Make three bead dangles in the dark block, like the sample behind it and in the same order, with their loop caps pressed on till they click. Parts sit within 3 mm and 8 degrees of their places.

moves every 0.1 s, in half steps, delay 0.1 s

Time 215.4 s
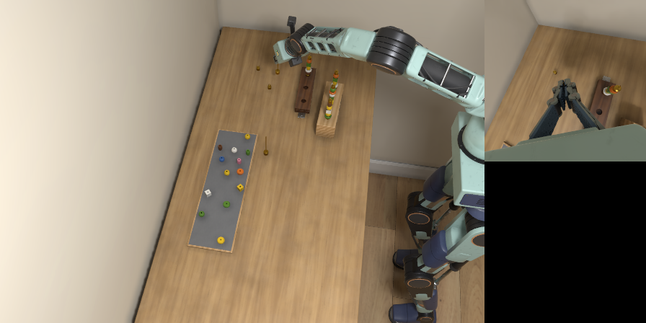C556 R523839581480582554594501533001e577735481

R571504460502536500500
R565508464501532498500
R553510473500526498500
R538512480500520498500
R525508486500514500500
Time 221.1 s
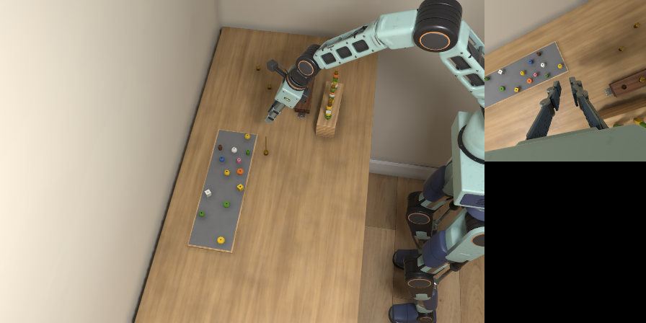C556 R512832517466593512532500595024e597711479

R469504448499464494500
R469508448498464492500e480520503
R469514450498466492500
R468520446501464494500
R471526447501464494500
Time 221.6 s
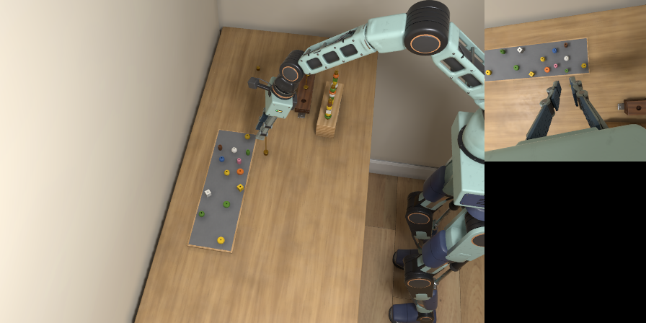C556 R503834503470595500499500600024e592716480

R471530449501464494500
R469534448501464496500
R469534448501464496500
R471534447503464495500
R471534447503464495500
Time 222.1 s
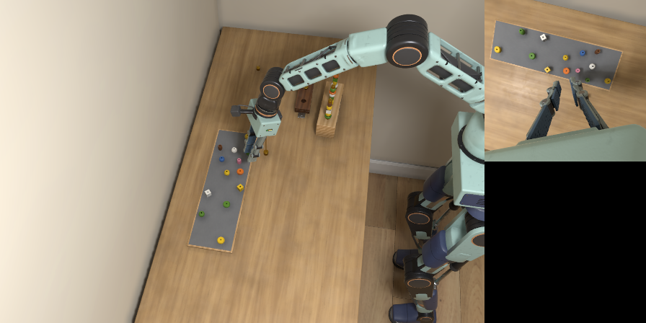C556 R495842489477597492465500594024e583726481

R471532449503464495500
R472530453503468495500
R476526461503472495500
R483518473501480498500
R489510482500488500500
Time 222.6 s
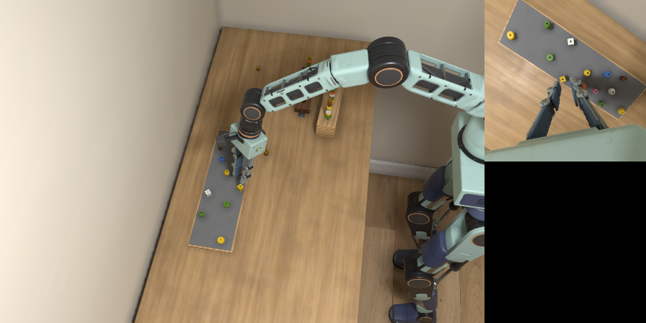C556 R487850476486598489438500579024e575740478

R496504493500494500500
R499502496
hold
hold
R502512500500504500500
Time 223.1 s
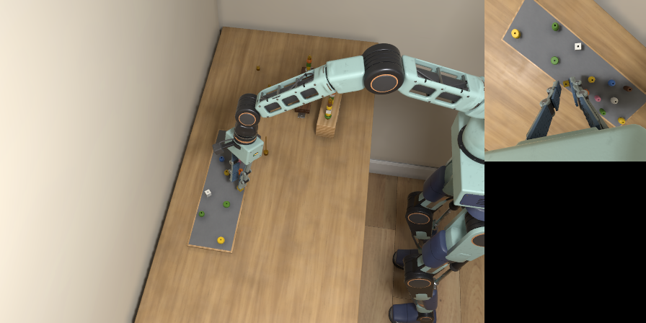C556 R486852474487598488433500574024e573743477

R502526500500506500500
R502536500500504500500
R500536500
R500530500
R500520500
